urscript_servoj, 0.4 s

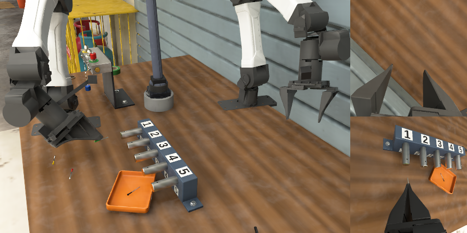R joints -14 -20 147 47 52 51, 238 -209 861, 22 58 -79, 84 30 45, 1. L joints -15 -19 131 50 80 117, 344 305 901, 34 -9 -94, -73 -65 -20, 75. Camera 944 -196 1308, -84 22 -50, 26 97 0
servoj([-0.2463, -0.3441, 2.5742, 0.8228, 0.9118, 0.8869]) # right
rq_move(251) # right
servoj([-0.2628, -0.3257, 2.2812, 0.8737, 1.3943, 2.0370]) # left
rq_move(0) # left

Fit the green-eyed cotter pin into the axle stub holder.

servoj([-0.1235, -0.3170, 2.4881, 0.7349, 0.8329, 0.4695]) # right
rq_move(255) # right
